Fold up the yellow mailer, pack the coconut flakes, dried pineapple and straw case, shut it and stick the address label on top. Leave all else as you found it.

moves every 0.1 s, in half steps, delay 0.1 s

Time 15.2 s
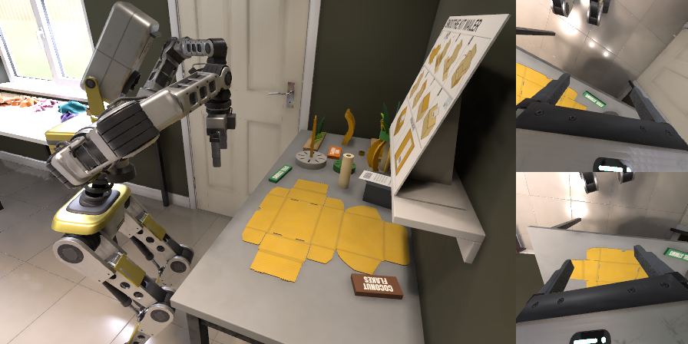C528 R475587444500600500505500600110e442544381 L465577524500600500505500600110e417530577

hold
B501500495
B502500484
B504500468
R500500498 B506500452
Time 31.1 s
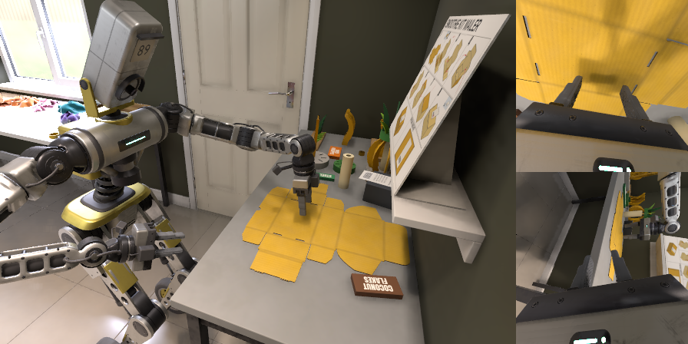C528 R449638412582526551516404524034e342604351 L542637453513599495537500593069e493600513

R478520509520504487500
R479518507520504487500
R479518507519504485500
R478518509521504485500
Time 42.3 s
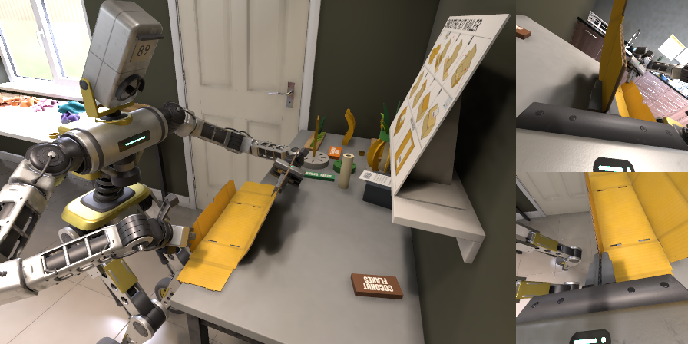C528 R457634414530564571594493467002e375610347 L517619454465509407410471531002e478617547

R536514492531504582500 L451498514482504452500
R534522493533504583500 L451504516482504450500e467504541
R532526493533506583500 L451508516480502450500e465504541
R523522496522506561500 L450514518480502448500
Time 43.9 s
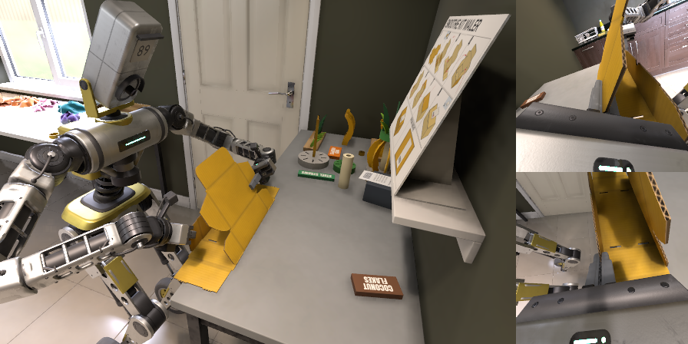C528 R456633415540562567591477467002e369609347 L499620459468508405415542532002e466620560

R501508496496500489500 L566492479526498573500
L547500486520498552500
L523504494
L506504499503500507500
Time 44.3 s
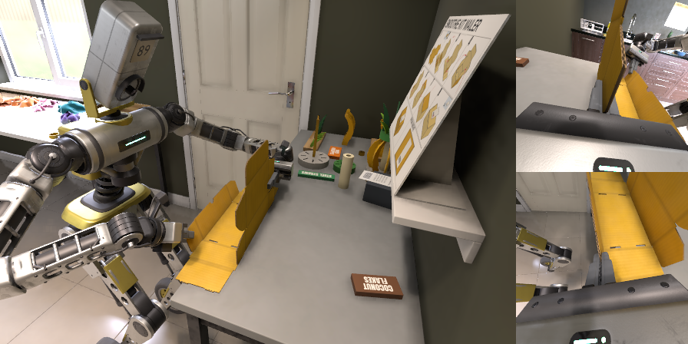C528 R455634415545561566589469467002e366608346 L510618456466509407406498534002e474618553

hold
R500500500500500500500
hold
L500504502
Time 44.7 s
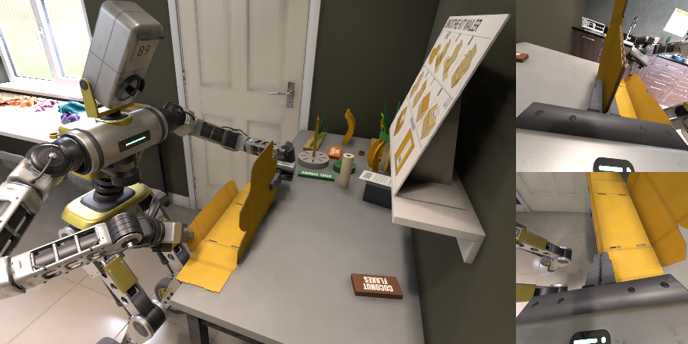C528 R455634415545561566589469467002e366608346 L510618455466509407406495534002e474618553

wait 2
R502500498500500500522
hold
R502500500
hold
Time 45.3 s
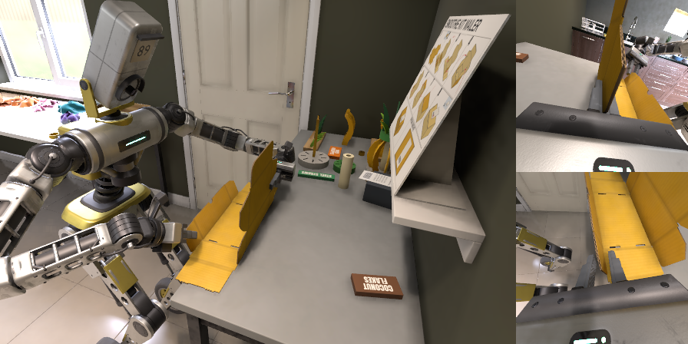C528 R455634415545561566589469467024e366608346 L510618455466509406406496534002e474618553

R492490488
R474468459498500500500
R458466446496502512485
R452492460490506533500
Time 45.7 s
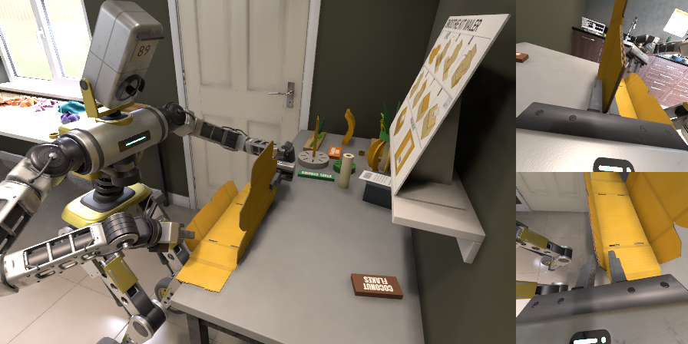C528 R453631411545561565589469467024e363605346 L510618455466509407406495534002e474618553

R458518485486508546487
R472534508486506544500
R489540529493504531500
R511542544
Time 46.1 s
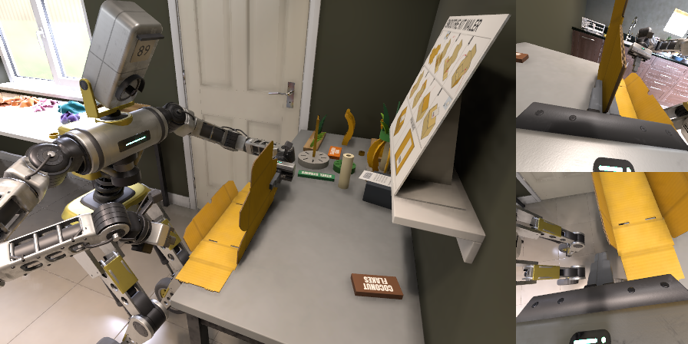C528 R444633407527577557593494465000e366603345 L510618455466509407406496534002e474618553

R532534540499500504500
R552524515
R567508497
R571492498
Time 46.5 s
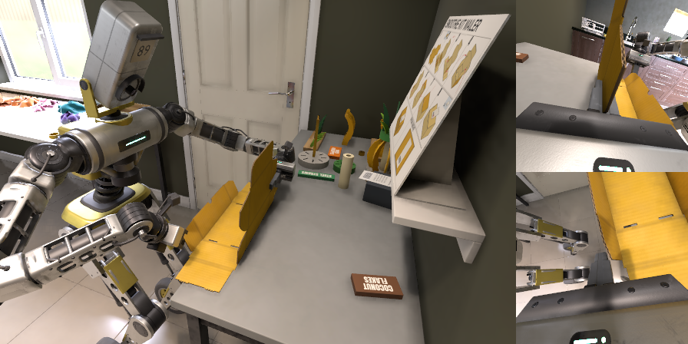C528 R450639413524579557593497464000e375609347 L510618455466509406406495534002e474618553

R567480511
R560478530
R549484547
R536494553
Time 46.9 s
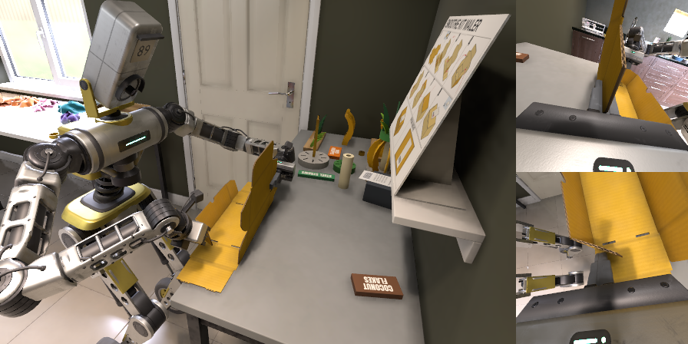C528 R464637416524579557593497465000e390611350 L511618456466509406406495534002e474618553

R522504552
R510512552
R500516547
R494516536
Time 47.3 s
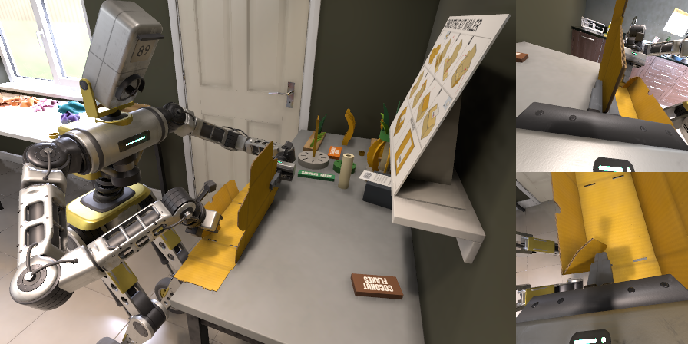C528 R469637427524579557593497464000e400614355 L510618456465509407406495534002e474618553

R492512523
R496506512
R497488491
R494458464
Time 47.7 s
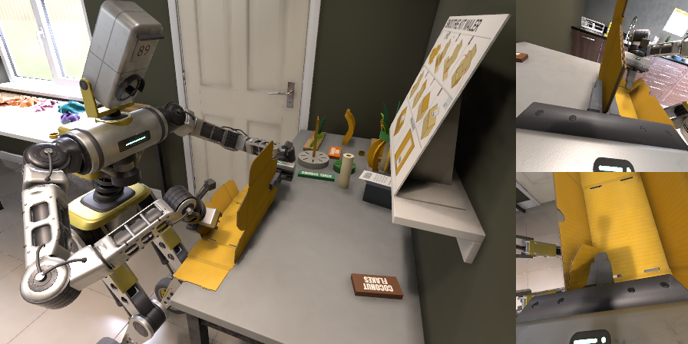C528 R468639432524579557593497464000e401615356 L510618456465509407406495534002e474618553

R489432445
R488424441e479452468
R490436452
R496466475
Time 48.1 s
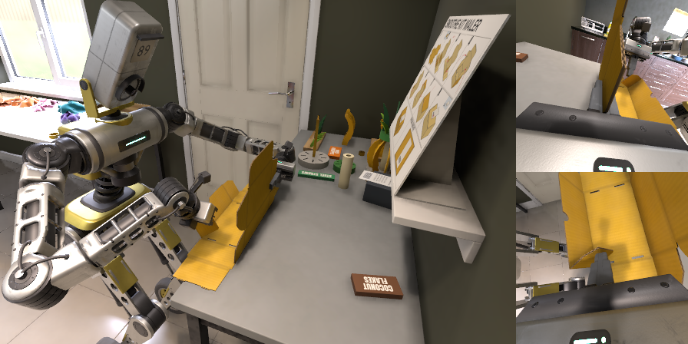C528 R466625421525578557593496464000e397607351 L510618456465509407406495534002e474618553

R499492494
hold
hold
hold
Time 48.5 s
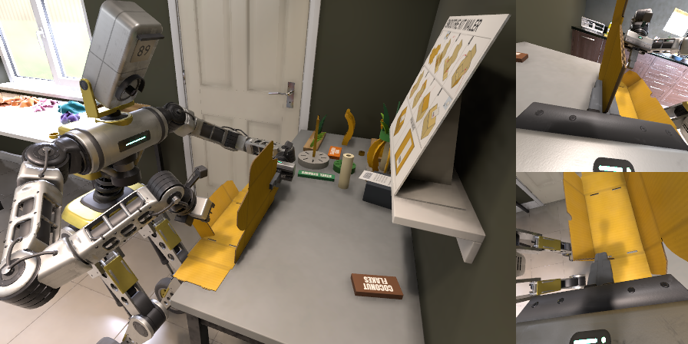C528 R466623419524579557593497464000e397606350 L510618456465509407406495534002e474618553

hold
R524508455494512487500
R547514411490526474500
R557516392489530468500
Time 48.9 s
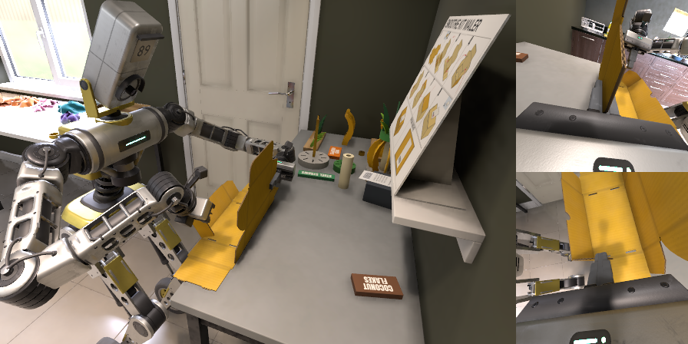C528 R467623416529578555592493461000e395606350 L510618456465509407406495534002e474618553

R560516396489528470500
R567524412491520478500
R574534431494512487500
R570540467
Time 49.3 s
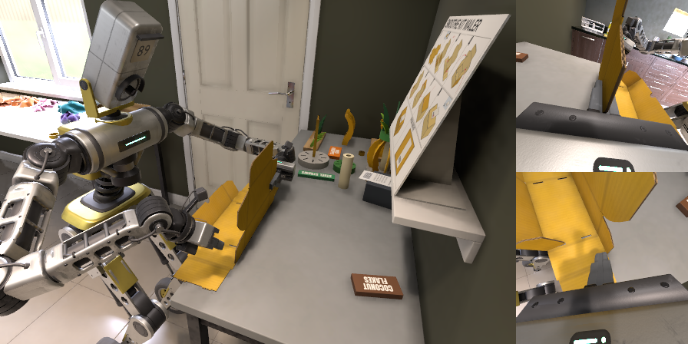C528 R482628393555573541579471446000e387608348 L510618456465509407406495534002e474618553

R561542500
R541540531
R518536550
R483524552
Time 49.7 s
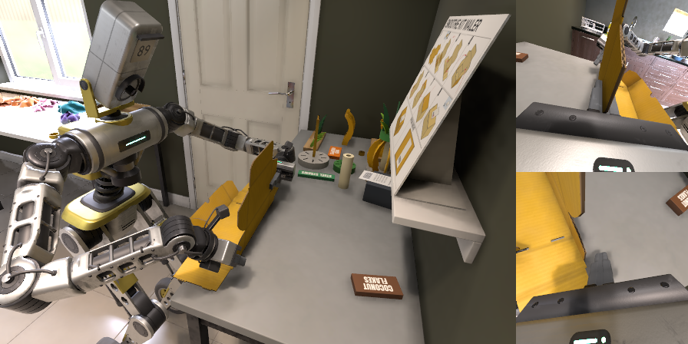C528 R493636393556573539578470445000e394612352 L510618456465509407406495534002e474618553

R454512545
R440512553e467504490
R447508560
R466506569
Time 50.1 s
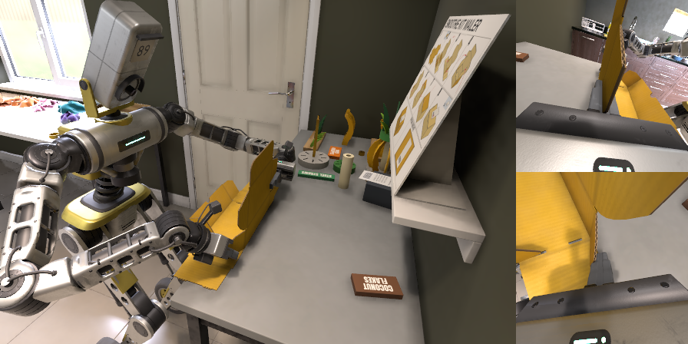C528 R484639404557572539577469445000e389614351 L511618456465509407406495534002e474618553

R484502570
R503504565
R517504556
R531504544
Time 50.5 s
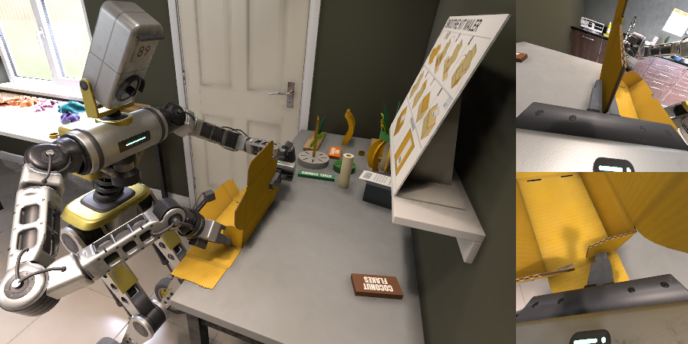C528 R482640418557573539578469445000e396618356 L510618456465509407406495535002e474618553

R539506535
R539506523
R533504512
R519502505
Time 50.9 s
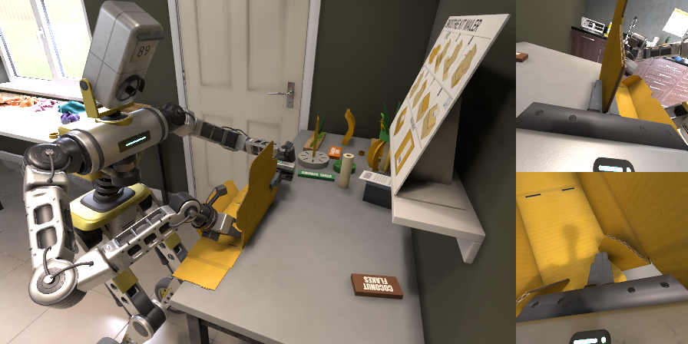C528 R490641424556573539578469445000e404620361 L510618456465509407406495534002e474618553

R502496498
R476470486e483480479
R452444470
R441432464
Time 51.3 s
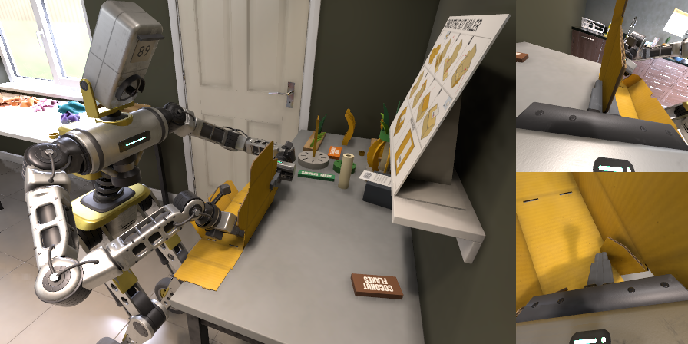C528 R489639424556573539578470445000e403618359 L511618456465509407406495534002e474618553

R442434468499500504528
R455450478489496518500
R467468492478490535540
R475482502470486548540
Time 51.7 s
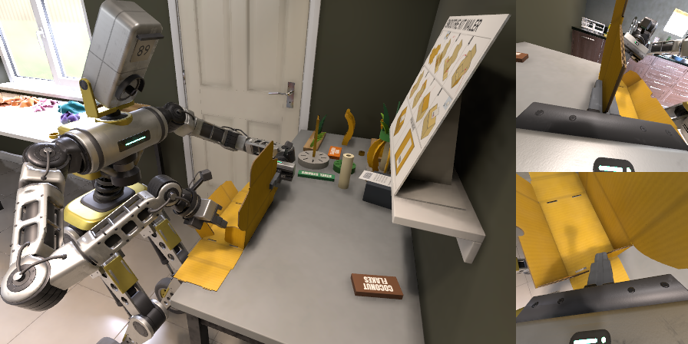C528 R478626417553576537580472446000e398610353 L510618456465509407406495534002e474618553

R479486505466484555540
R481486507464484557540e598430547
R481484507465484553540e583416546
R488488502478490533540e546442528
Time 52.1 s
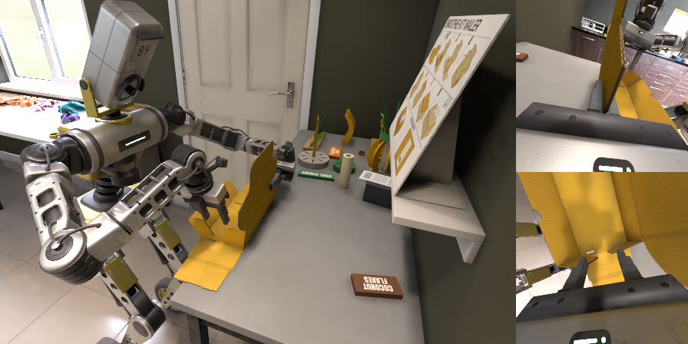C528 R472622418511598517592496462070e421592362 L510618456465509407406495534002e474618553

R496494499492496513523e516474511
hold
hold
hold
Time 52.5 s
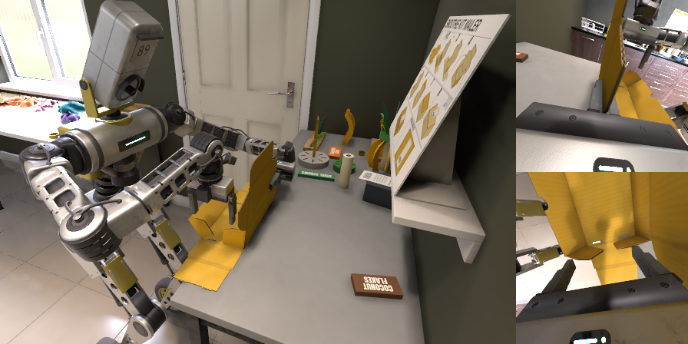C528 R471620418500599511594504465103e423589363 L510618456465509407406495534002e474618553

hold
R502502500
R502504500
hold
hold
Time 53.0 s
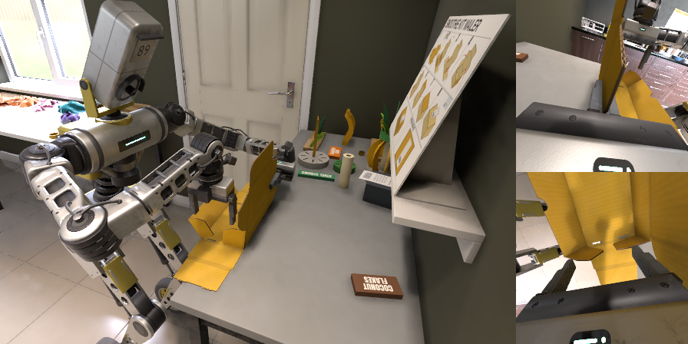C528 R471621418500599511594503465103e423589363 L510618456465509407406495534002e474618553

hold
R498518500500500500503e493498493 L491502505499500494500
R498534500e493496493 L483502507498502489500
R498526500500498500500e493498493 L485502506
R500510500500498500483 L493502503500502498500
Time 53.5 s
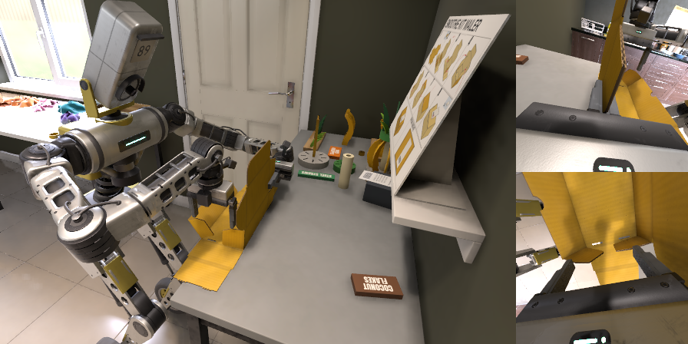C528 R471625418500599511594504465106e422589362 L508618456465509407406500535002e473618555

R509506497
R517508495500500500481
R519514493
R517516493500500498493
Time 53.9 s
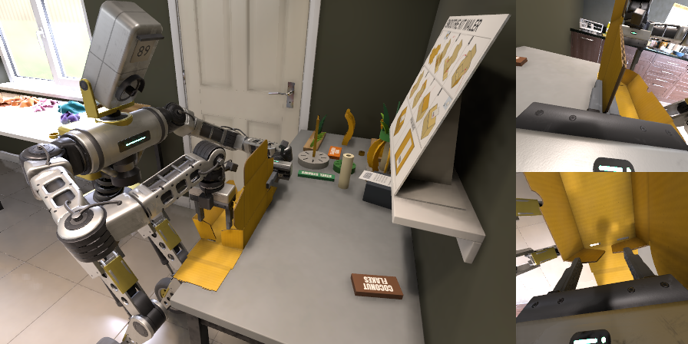C528 R473626418500599511594504466073e423589363 L508618457465509407406501535002e473618555

R513522494
R511522498500500500488
R509522497
R507520497 L504502499500500500528
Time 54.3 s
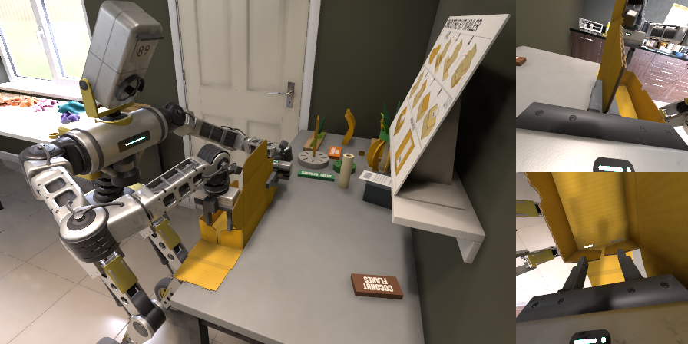C528 R475627417501599511594503466052e423589363 L508618457465509407406501535002e473618555

L504502499502500502500
L509502506
L523496542501500504500
L539492584
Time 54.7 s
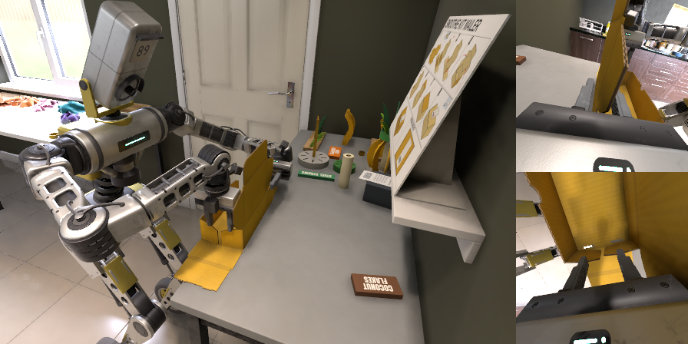C528 R476627417501599511594503466052e423590363 L508618457465509407406499535030e473618555

L545490605502500502500
L542494600504498501492
L532512562520490489500
L523534520537482474489
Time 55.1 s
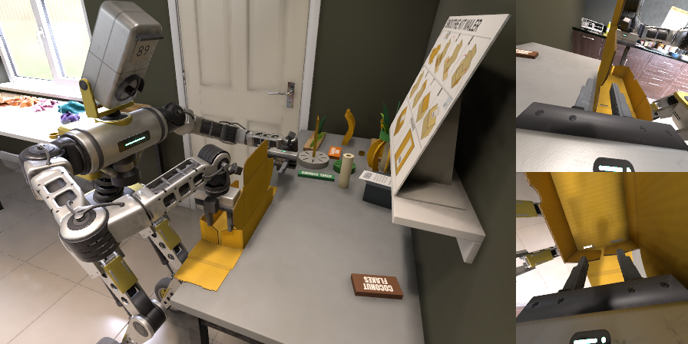C528 R476627417501599511594502466052e423590363 L517616479467512406406498533022e471611562

L519544497544478467500
L519544497546476467494
L520542501546476467500
L520540501546476467493
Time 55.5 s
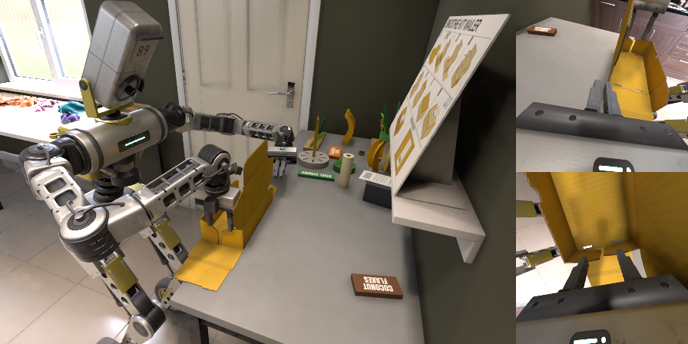C528 R476627417502599511594502466052e423590363 L521625479489547413403512519007e468602569

L520542501546476467500
L520538503544478469500
L513522504528486480500
L508508501
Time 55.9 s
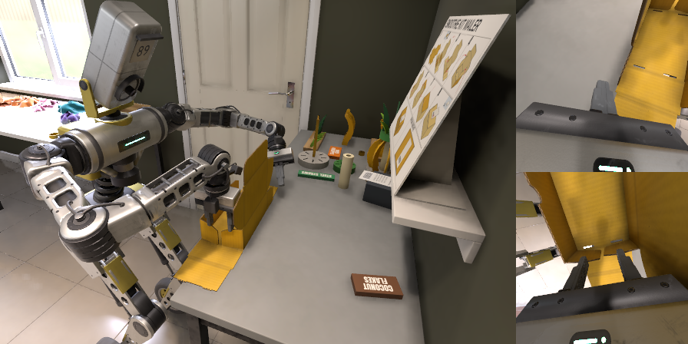C528 R476627417502599511594502466052e423590363 L524632480515572432405530510000e468597571

hold
hold
L502502500
hold
L496512485
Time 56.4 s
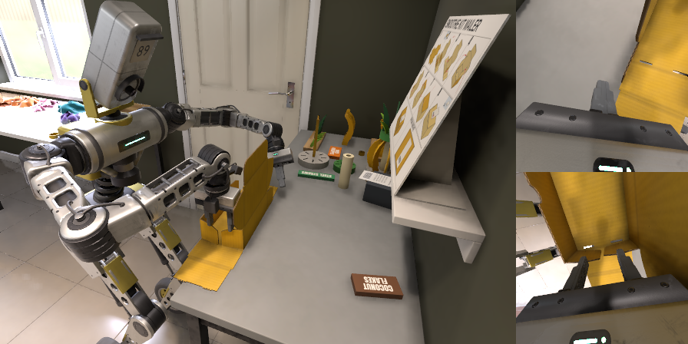C528 R476627417502599511594502466052e423590363 L525633480517572433405531510000e468597571

L487528457
L470536448500500500500
L456532462
L442522484
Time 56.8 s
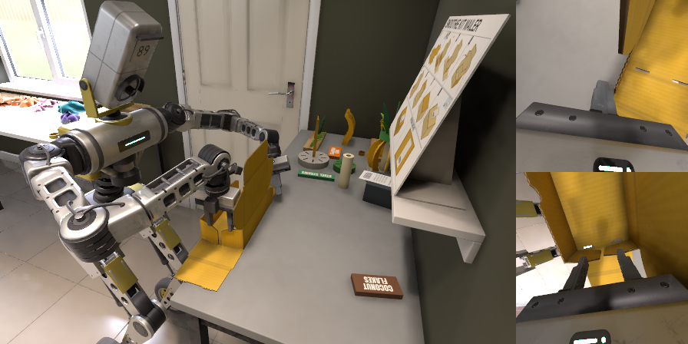C528 R476627416502599511594502466052e423589363 L519638472517573433405531509000e469601569

L426512492
L421508487
R500518500500500502500 L428506472
L442504458
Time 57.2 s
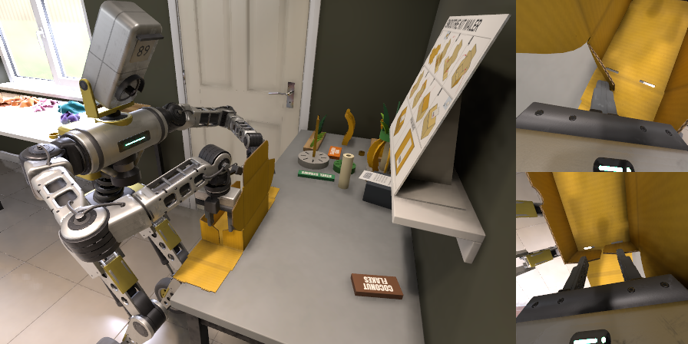C528 R476627416501599511594503466052e423589363 L505640470517572433405531509000e466598572

L462504447
L481504442
L496508440
L509508447
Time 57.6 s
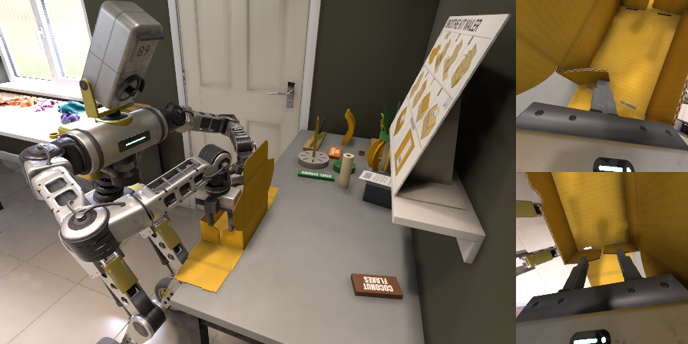C528 R476627416502599511594502466052e423589363 L498640459517572433405531510000e469606566

L517506460
L516504474
hold
L501490508
